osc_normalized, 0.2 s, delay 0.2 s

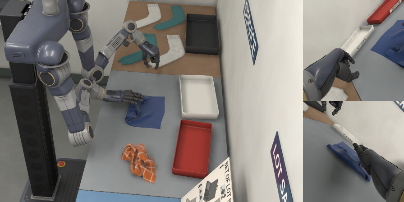R 319 89 819, 42 8 -90, 89 16 43, 30, tips 56 104 74, 27 144 97, 4 154 102, -18 145 98, -40 123 86. L 436 331 906, 13 -5 -99, -93 35 -14, 17, tips 15 -24 124, 15 -70 126, 6 -44 74, -10 -41 66, -21 -39 60. Base. Camera 508 -1518 2175, -3 78 -63, 100 7 4

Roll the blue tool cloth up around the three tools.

[-0.034, 0.025, -0.063, 0.000, -0.025, -0.063, 0.38, -0.010, -0.003, 0.005, 0.000, 0.000, 0.000, 0.000, 0.000, 0.000, 0.000, 0.000, 0.000, 0.000, 0.000, 0.000, 0.000, 0.000, 0.000, 0.000, 0.000, 0.000, 0.63, 0.000, 0.000, 0.000, 0.000, 0.000, 0.000, 0.000, 0.000, 0.000, 0.000, 0.000, 0.000, 0.000, 0.000, 0.000, 0.000, 0.000, 0.000]
